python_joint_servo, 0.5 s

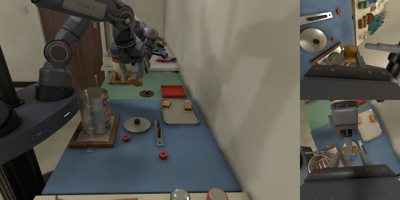R joints -24 46 27 82 -18 53 -38, 431 171 272, -1 44 -90, 100 2 0, 61. L joints 45 28 32 103 18 62 -24, 430 193 227, 1 -78 -62, 1 -62 78, 36. Torso joints 491. Base. Camera 704 -469 502, -27 85 -45, 95 31 1
right.servo_j([-0.416, 0.801, 0.464, 1.431, -0.309, 0.919, -0.671])
right.gripper.move(0.061)
left.servo_j([0.782, 0.487, 0.564, 1.793, 0.319, 1.086, -0.420])
left.gripper.move(0.036)
torso.move(0.491)
base.move(0.000, 0.000, 0.000)

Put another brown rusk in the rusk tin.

right.servo_j([-0.438, 0.861, 0.437, 1.446, -0.336, 0.839, -0.652])
right.gripper.move(0.063)
left.gripper.move(0.034)
